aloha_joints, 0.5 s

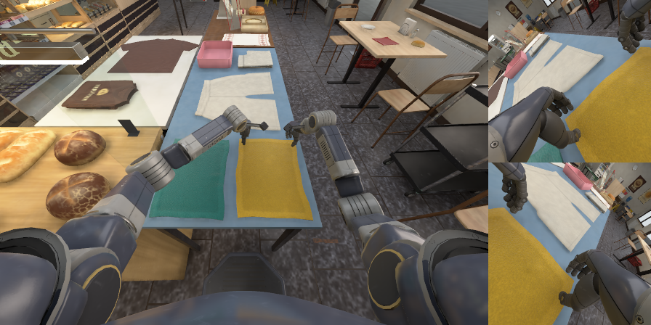R joints 29 47 -42 67 31 -66 -1, 648 -224 41, -1 0 -100, 98 20 -1, 40, tips 15 19 124, 21 74 125, 4 75 125, -12 75 122, -27 77 109. L joints 5 63 -68 54 34 -59 37, 658 -6 43, 0 0 -100, -98 21 0, 40, tips 15 -19 124, 21 -74 125, 4 -75 125, -12 -75 122, -27 -77 109. Torso joints 603. Base. Head 0 54. Camera 108 -1 614, 58 0 -81, 0 -100 0
[0.089, 1.096, -1.186, 0.945, 0.592, -1.034, 0.650, 0.42, 0.015, -0.019, 0.124, 0.021, -0.074, 0.125, 0.004, -0.075, 0.125, -0.012, -0.075, 0.122, -0.027, -0.077, 0.109, 0.502, 0.812, -0.732, 1.167, 0.533, -1.154, -0.018, 0.42, 0.015, 0.019, 0.124, 0.021, 0.074, 0.125, 0.004, 0.075, 0.125, -0.012, 0.075, 0.122, -0.027, 0.077, 0.109, 0.603, 0.000, 0.000, 0.000, 0.001, 0.948]

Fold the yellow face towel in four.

[0.093, 1.091, -1.200, 0.939, 0.599, -1.016, 0.643, 0.42, 0.015, -0.019, 0.124, 0.021, -0.074, 0.126, 0.004, -0.075, 0.125, -0.012, -0.075, 0.122, -0.027, -0.077, 0.109, 0.505, 0.799, -0.734, 1.161, 0.534, -1.132, -0.034, 0.42, 0.015, 0.019, 0.124, 0.021, 0.074, 0.126, 0.004, 0.075, 0.125, -0.012, 0.076, 0.122, -0.027, 0.077, 0.109, 0.603, 0.000, 0.000, 0.000, 0.001, 0.948]
